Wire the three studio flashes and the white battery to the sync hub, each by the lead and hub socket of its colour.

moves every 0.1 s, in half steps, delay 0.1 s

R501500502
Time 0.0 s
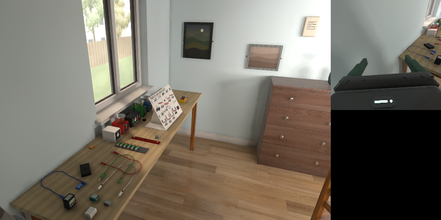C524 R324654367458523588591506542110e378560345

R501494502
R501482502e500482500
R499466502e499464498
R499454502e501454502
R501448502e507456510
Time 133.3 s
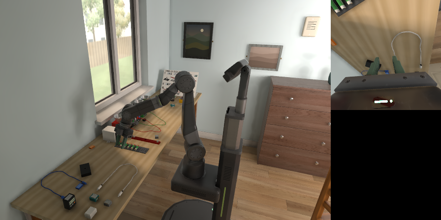C524 R433689532473595482581512443038e529585537

R465518395488480499500
R464526397488480499500
R465532401488482497500
R468538406488484497500
R470540413490484497500
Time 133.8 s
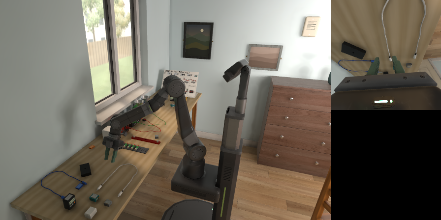C524 R424696504480593469590505457038e515589530

R477534427492486498500
R481526443492490498500
R488518461494494498500
R494510478496496499500
R499504489
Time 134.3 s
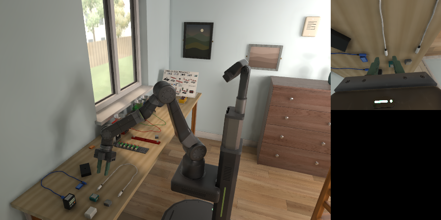C524 R419704488486591462594500466038e503595522

R499500496
hold
hold
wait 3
R505498505
hold
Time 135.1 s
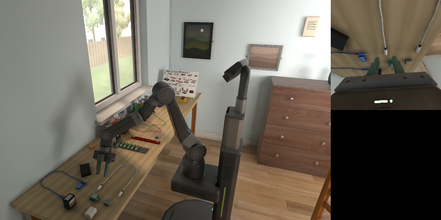C524 R419704487486591461594500467038e502596521

hold
hold
R501506498500498500497
R500518494
R497530489
R496538486500500500493
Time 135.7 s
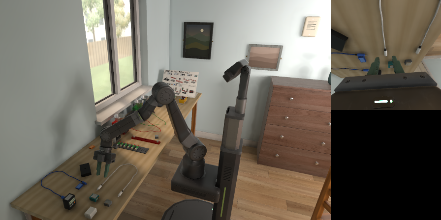C524 R419706487487591461595500467035e501597521

R496538486
R496532486
R497526489
R499524489
R498522491
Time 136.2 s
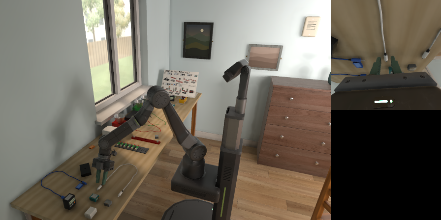C524 R417716483487591461595500467028e495601517

R500518494
R501510496
hold
hold
R502500501500500500472
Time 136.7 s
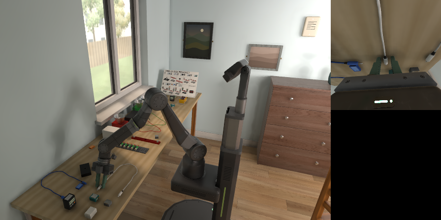C524 R417720481487591461595500467028e492603516

hold
hold
hold
hold
hold
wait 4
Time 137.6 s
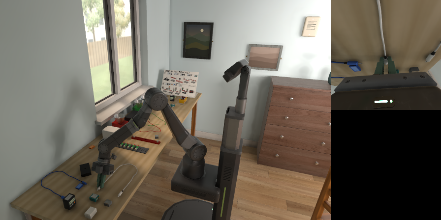C524 R417720481487591461595500467010e492603516

R501490502
R503478505500502500500
R504460507
R506446508498504499500
R511430513500506500500
R519422520504508501500
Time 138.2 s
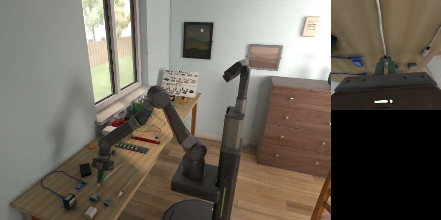C524 R417712482486591461594500466010e497600518

R530412527505514504500
R538408534507518506500
R543404539510520507500
R543404539510520507500
R543404539510520507500
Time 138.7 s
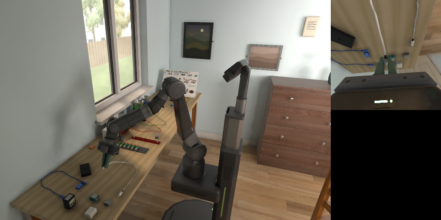C524 R425689490478592468588505453010e517589525

R544404537509522507500
R542402528509522505500
R538400513507520504500
R530398488503520503500
R524400465498518501500
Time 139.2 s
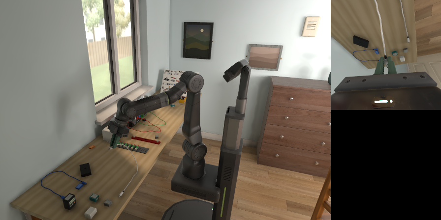C524 R436663498467593481577515438010e540584534

R514412444494516498500
R504422426492514498500
R499430415490510497500
R498432410488508497500
R497432412488510497500
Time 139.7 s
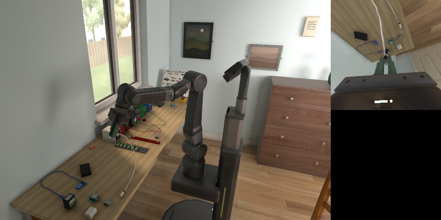C524 R439640482465592482567511427010e542584533

R497432422488510497500
R497424449488512497500
R500414477490514497500
R502408494
R500412500
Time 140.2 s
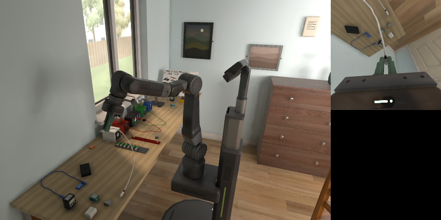C524 R438619465466591477559502419010e535585526

R499426502
R501438504
R499444504496500505500
R498444501493500509500
R500442500492500512500
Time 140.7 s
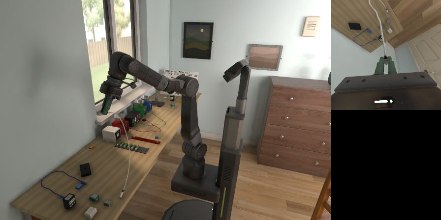C524 R438600464465591476558501419010e530587522

R500440500492500512500
R498432499489500518500
R496428501486500521500
R498434501486500521500
R498444499486500519500
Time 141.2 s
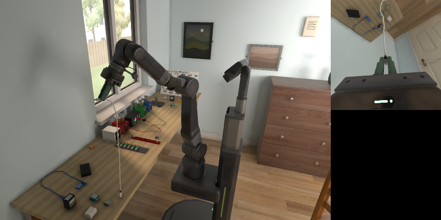C524 R437583464453582468558502418010e531586522

R498450499486500519500
R498450499488500520500
R496440499486500521500
R496434499483500524500
R498450501486500519500
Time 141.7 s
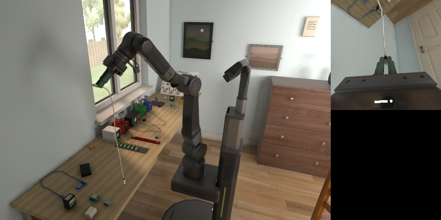C524 R436568463439568459557502418010e534586524

R501472502492500512500
R499490502
hold
hold
hold
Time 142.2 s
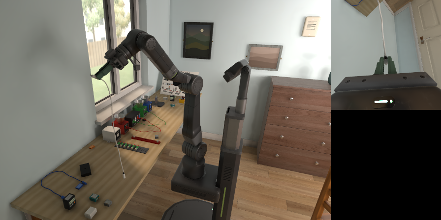C524 R436561463433559455557502418010e537585527

R501498502
hold
hold
hold
hold
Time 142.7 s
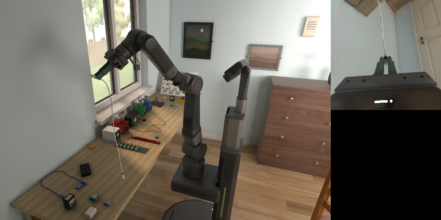C524 R436561463433559455557502418010e536585526

hold
hold
hold
R501500511500502500500
R500500521502504501500
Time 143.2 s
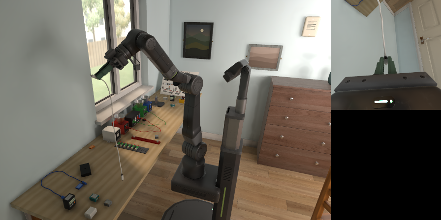C524 R436561463433559455557502418010e536585526

R501498535501506502500
R502498544501506502500
R503498555504508501500
R503498565506512502500
R501500577506514502500
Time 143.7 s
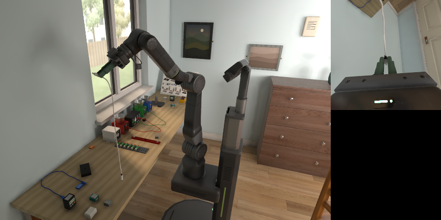C524 R436561472430559460553505415010e540584531

R503498588506514502500
R504500599507516504500
R503500607507520504500
R504498619507522504500
R503498630510522503500
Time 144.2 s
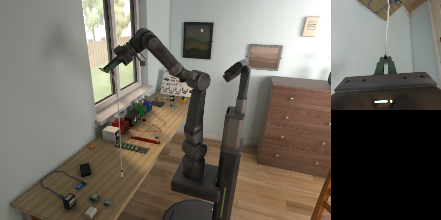C524 R436561496423558473540511409010e549584538

R504498634512524503500
R504500634510524503500
R504500634509524505500
R504498636511524505500
R504498636512524503500
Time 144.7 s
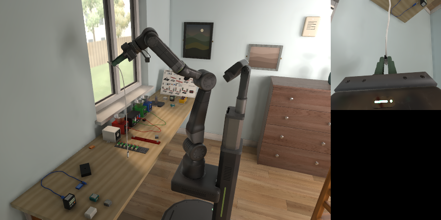C524 R437561531418557495520519404010e557584541

R504498636510524503500
R504498634509524505500
R504498634511526505500
R504498634511526505500
R504498636510524503500
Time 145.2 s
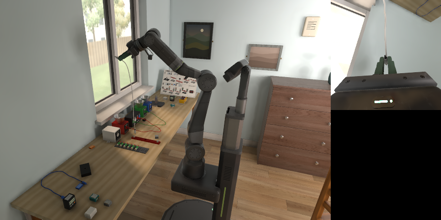C524 R438561567417553518498528404010e558584538

R504498636510524503500
R504498636511524505500
R506498635511524505500
R506498635509524505500
R505496632509524505500
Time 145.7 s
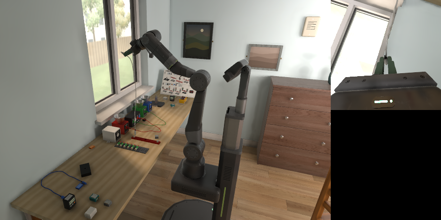C524 R439560604421548539477536410010e549584539

R504496628509524505500
R505498618510522503500
R505498607510520503500
R505496595509518505500
R506498585507516504500
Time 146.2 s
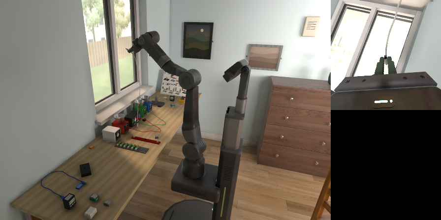C524 R440560636430541558458542419010e536585547

R505504572504512501500
R504514561501510498500
R505528549496510493500
R506544537489508489500
R506560522483506485500
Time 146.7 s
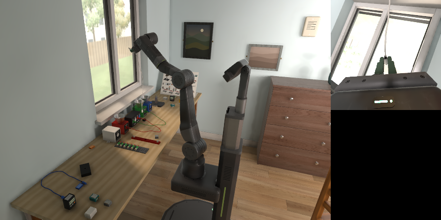C524 R441563655437541566450544425010e528587556

R510572509479504480500
R518582495475502477500
R531590484473500476500
R549598472470500473500
R562604463469502471500
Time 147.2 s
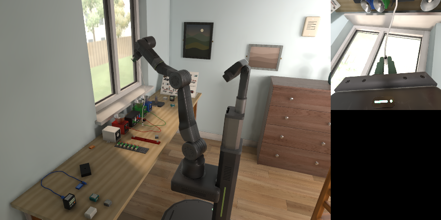C524 R445584658449564557455537419010e525588559

R566608456471502471500
R568610450473500472500
R565608445475500477500
R557608443478500481500
R549606437483500487500
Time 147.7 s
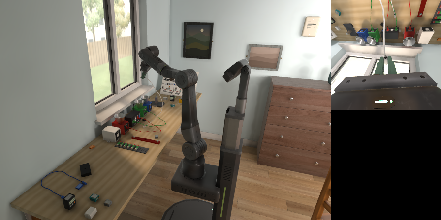C524 R462613647468587538462526411010e534585553

R540604430490500491500
R535602427493500496500
R531602426494500498500
R527604426496500501500
R518604426496500501500
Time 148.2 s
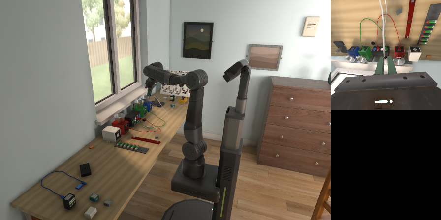C524 R473642629475592530464519409010e547584541

R507602431494498500500
R491600435493498502500
R475594441493498504500
R461586448495498505500
R447578458494498507500
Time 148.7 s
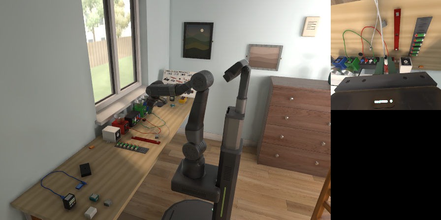C524 R473669611472593525465514408010e552584537

R435572463492498508500
R428568468492498508500
R423564470493498509500
R423562472493498509500
R424558475493498509500
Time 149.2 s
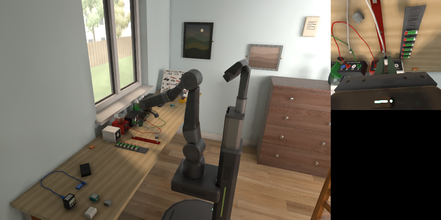C524 R455689601467592519465507406010e537584544

R430552483494498507500
R438544491496498505500
R446536500497500503500
R453530506497500503500
R456528510
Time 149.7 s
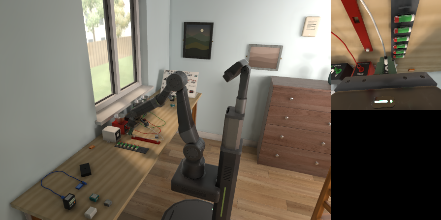C524 R438703597462591514466501406010e518589550

R459526513
R468518512
R477510508
R489504503
R498502501
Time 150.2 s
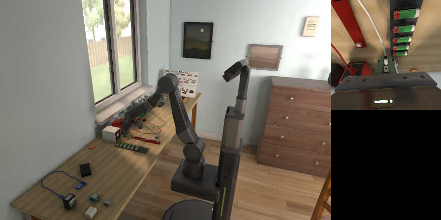C524 R428709600461591513466500406010e508593554

hold
hold
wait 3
R501498496
hold
hold
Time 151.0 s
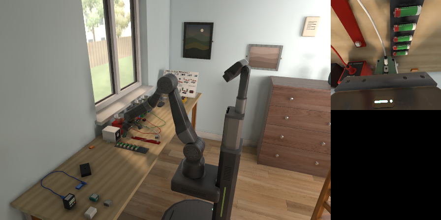C524 R427709600461591513466500406010e507593554

hold
R500498500
R495498503
R493500504502500501500
R493500504501500502500
R493498504
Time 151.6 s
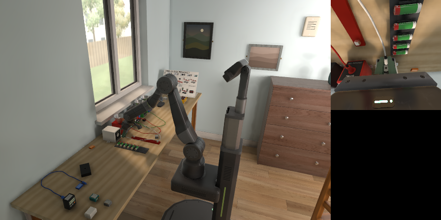C524 R426709600461591514466500406010e506594554

R492498506
R490498506
R491498504501500502500
R493498504
R493498502
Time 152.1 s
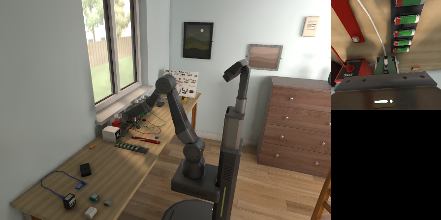C524 R423709602460590514467500406010e504594555

R493498504
R491498504
R491498504
R489500503
R487500503
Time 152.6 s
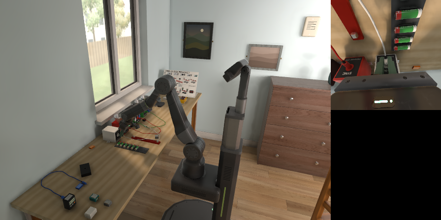C524 R421709603460590515466500406010e503595556

R487500503
R482500503
R482500503
R484500504
hold
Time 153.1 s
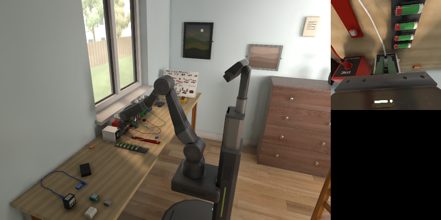C524 R420709603461591514466500406010e501596556

hold
R492500500
R499500498501500504515
hold
R499500498
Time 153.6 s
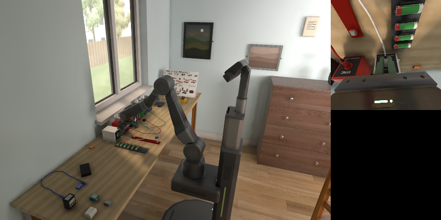C524 R420709603461591514466500406010e502596556

hold
hold
hold
R502496499
R509486498
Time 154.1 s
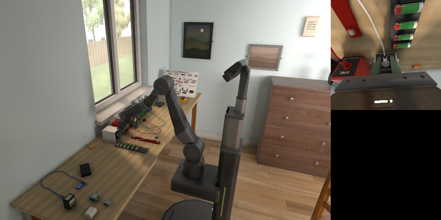C524 R419709603460590514466500406025e502596556

R514472496
R524456496
R535448501500502500503
R554456531502508499500
R568472561502516499505
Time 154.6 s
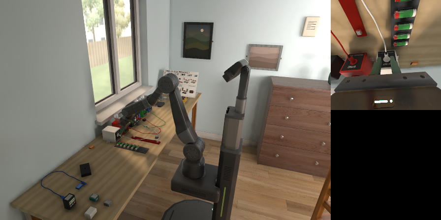C524 R424701603460590514466500406025e510592554

R576486579502520499500
R576492585502520499503
R576496585503520497500
R576496585503522497503
R576496585504522499500
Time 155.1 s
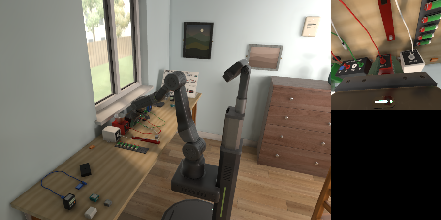C524 R443697623464590523451502413033e518590558

R575498587504520499500
R568510585502518501500
R556522582499518502500
R540528571499514504500
R526530555499510504500
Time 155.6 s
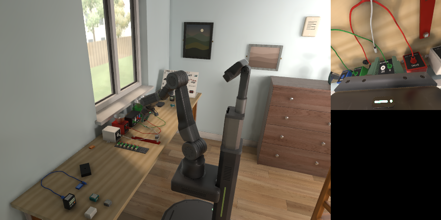C524 R461699647468590530436503423036e520591567

R517522536499506504500
R511512522499504502500
R506506510
R501502502
R500498500500500500500
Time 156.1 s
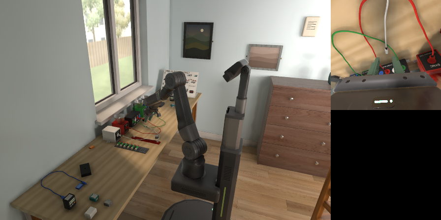C524 R465704656468590530432500427036e518594574

R501498498
hold
hold
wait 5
R496510499500500500497
R492524500
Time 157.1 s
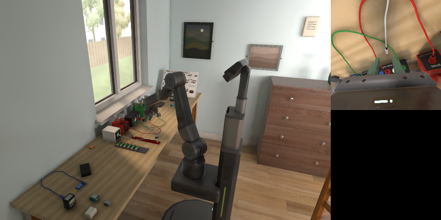C524 R465704656468590530432500427036e518594574

R489538503
R488544505
R488540507
R488532507500500500493
R490526507
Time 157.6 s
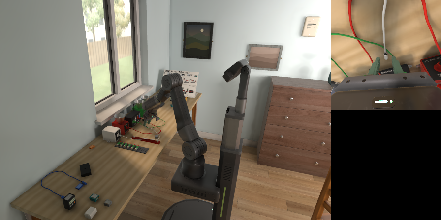C524 R462714658468590530432500427033e513598580

R492522506
R497514503
hold
R502500499502500501474
hold
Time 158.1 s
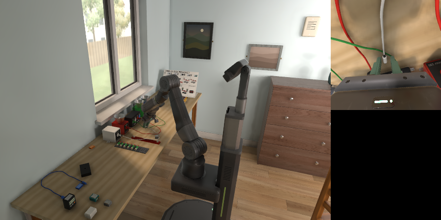C524 R460719659468590530432500427026e510601583

hold
hold
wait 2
R505490495500498500500
R508474492
R511452489501496498500
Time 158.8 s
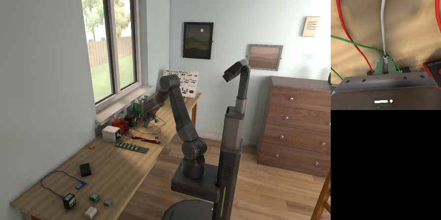C524 R460717659467590530432500426011e510601583

R513436483501494496500
R519424468503494497500
R524418451504492495500
R526416437502490492500
R528420431502490492500
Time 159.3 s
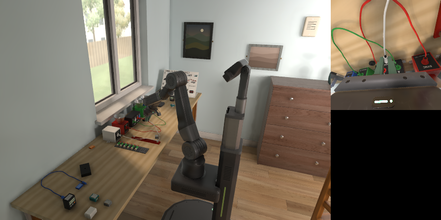C524 R465699651469590530437504423011e520593571

R529422427502490492500
R529420427503488490500
R524418428501488490500
R519416433500488492500
R508412440502488494500
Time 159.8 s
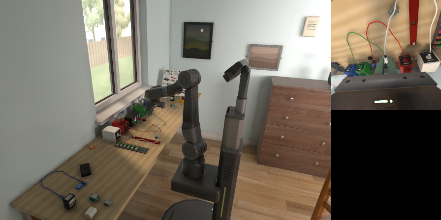C524 R472678632473592529446511417011e537585550

R497406445502488494500
R484402454501488496500
R473402463501488498500
R463402475500488500500
R459410484500486500500
